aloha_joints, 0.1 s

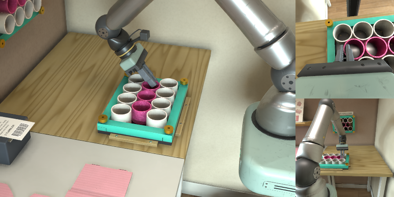R joints 9 41 -1 97 -7 82 -7, 436 -100 55, -64 -2 -77, -1 100 -2, 7. Torso joints 477. Camera 203 1015 747, 18 -81 -55, -97 -23 3
[0.156, 0.720, -0.026, 1.688, -0.119, 1.423, -0.121, 0.06, 0.477]

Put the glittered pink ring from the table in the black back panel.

[0.156, 0.720, -0.026, 1.688, -0.119, 1.423, -0.121, 0.15, 0.477]
